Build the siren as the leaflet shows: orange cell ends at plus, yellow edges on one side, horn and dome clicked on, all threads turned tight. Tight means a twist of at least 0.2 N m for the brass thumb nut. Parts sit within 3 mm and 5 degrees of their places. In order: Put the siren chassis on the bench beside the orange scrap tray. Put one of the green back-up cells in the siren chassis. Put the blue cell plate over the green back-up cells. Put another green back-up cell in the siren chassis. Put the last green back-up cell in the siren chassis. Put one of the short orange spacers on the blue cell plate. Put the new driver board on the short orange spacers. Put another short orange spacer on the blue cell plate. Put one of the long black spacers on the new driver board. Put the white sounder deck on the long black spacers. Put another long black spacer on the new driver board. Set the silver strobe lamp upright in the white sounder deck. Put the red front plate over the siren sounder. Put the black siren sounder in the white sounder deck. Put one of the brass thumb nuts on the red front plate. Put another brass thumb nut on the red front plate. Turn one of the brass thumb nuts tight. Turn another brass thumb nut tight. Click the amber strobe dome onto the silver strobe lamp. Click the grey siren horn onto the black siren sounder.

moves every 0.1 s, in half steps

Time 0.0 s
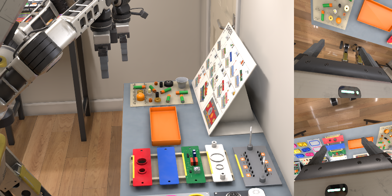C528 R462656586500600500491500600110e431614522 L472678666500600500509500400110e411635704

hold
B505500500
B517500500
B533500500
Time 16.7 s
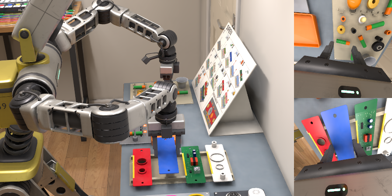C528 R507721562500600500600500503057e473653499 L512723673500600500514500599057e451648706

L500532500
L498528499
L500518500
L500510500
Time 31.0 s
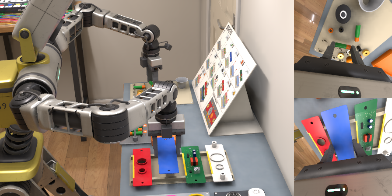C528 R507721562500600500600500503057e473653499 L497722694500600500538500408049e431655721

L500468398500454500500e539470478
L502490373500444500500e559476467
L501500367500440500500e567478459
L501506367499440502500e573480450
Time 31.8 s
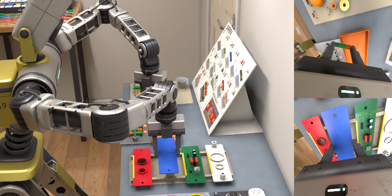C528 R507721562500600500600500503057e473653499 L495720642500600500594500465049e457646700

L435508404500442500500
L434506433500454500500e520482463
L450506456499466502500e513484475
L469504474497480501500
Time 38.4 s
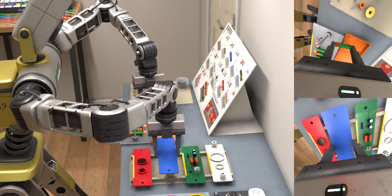C528 R507721562500600500600500503057e473653499 L492721640500600500598500518049e456644700

L435502424498528499500
L442504450498520499500
L458506469499514502500
L475504483499508502500
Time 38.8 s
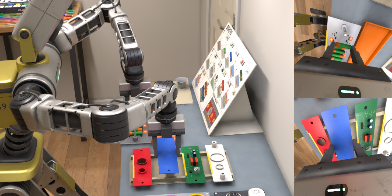C528 R507721562500600500600500503057e473653499 L481722631500600500600500504049e459643696

L485502490500504500500
L492500497500502500500
hold
hold
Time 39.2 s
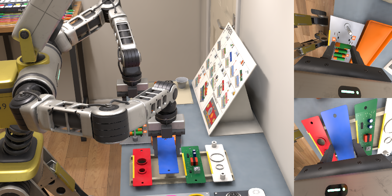C528 R507721562500600500600500503057e473653499 L480722630500600500600500503049e460643695

hold
L500516500
L500532500
L501534498
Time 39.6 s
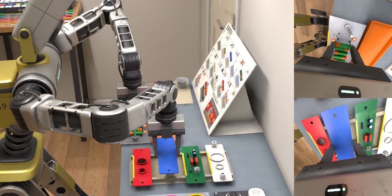C528 R507721562500600500600500503057e473653499 L480726630500600500600500503049e461645695

L501526498
L500518500
hold
L500502500
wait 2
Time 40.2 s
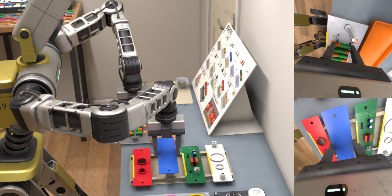C528 R507721562500600500600500503057e473653499 L480729630500600500600500503049e462647694

L500502500500500500510
L500502500500500500508
hold
hold
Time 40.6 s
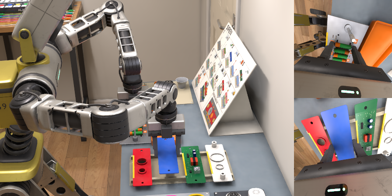C528 R507721562500600500600500503057e473653499 L480729630500600500600500503057e462647694

L500492500
L500478500
L502474526e478482521
L502482572e450490555
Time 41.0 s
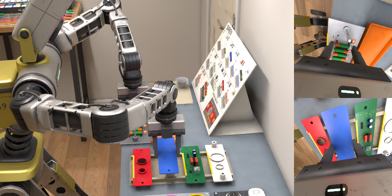C528 R507721562500600500600500503057e473653499 L480725634500600500600500503057e460645696

L503490609e425506582
L503492623e412514583
L503492623e408520575
L503492623e405520564
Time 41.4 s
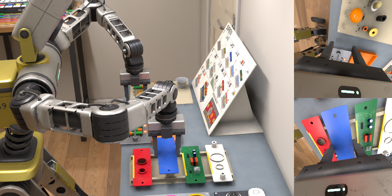C528 R507721562500600500600500503057e473653499 L481724659500600499600500503057e442647713

L502494625
L503494623e415538543
L504494622e424538533
L504496619
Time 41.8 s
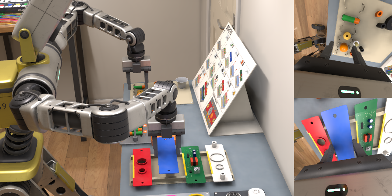C528 R507721562500600500600500503057e473653499 L482722686500600499600500503057e424654723

L503496602
L502498574
L503498546
L502500526
